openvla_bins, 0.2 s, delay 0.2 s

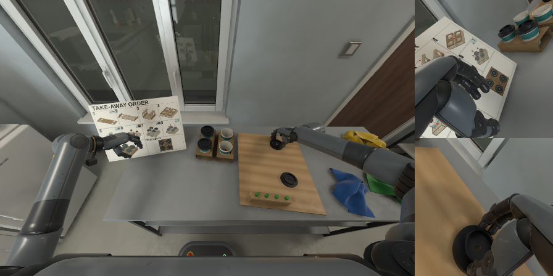R 411 24 812, 0 66 75, -28 -72 63, 54, tips 15 10 124, 26 79 125, 6 83 124, -13 41 61. L -341 59 642, 21 54 81, -60 73 -33, 44, tips 17 -17 124, 26 -77 124, 6 -77 124, -15 -77 121. Base. Head 0 49. Camera 655, 0 -66 -75

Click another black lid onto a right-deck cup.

114 114 114 128 127 127 105 128 127 128 128 129 128 128 129 128 128 128 127 128 128 128 128 128 128 116 128 128 128 128 128 128 128 128 128 128 128 128 128 128 128 128 128
